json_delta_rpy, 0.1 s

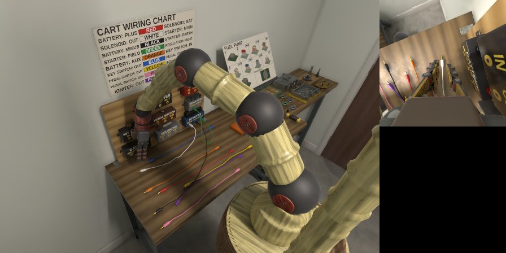R 704 11 989, 2 21 -98, 88 -47 -8, 21. Camera 45 434 1833, 47 -59 -65, -78 -63 1

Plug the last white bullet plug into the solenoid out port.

{"arm": {"position": {"x": -2.4, "y": -0.5, "z": -11.4}}}
